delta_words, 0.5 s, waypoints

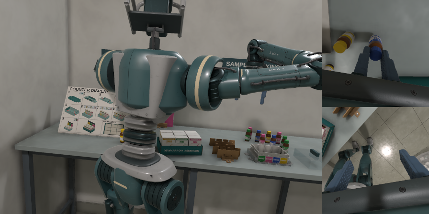R 377 139 908, -1 100 0, 82 0 -57, 90. L -44 382 1328, 1 100 -1, 100 -1 -8, 22. Base. Camera 482, 2 21 98, 100 -7 0

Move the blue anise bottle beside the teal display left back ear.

R right 0 L right 56 down 8 near 106 tipaway 0 close 2
